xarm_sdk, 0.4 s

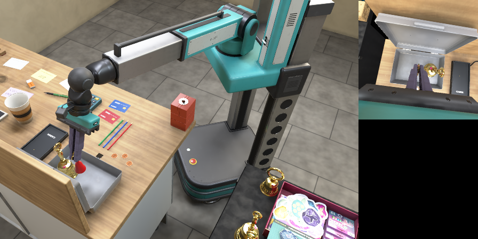R 789 460 305, 26 26 -93, 71 -71 0, 7. Camera 657 1141 1144, -21 -66 -73, -96 27 3
arm.set_servo_cartesian([788.7, 460.1, 305.1, -179.9, -21.7, 45.0])
arm.set_gripper_position(47)

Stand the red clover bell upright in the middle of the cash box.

arm.set_servo_cartesian([796.7, 456.5, 305.2, -180.1, -21.8, 44.8])
arm.set_gripper_position(0)
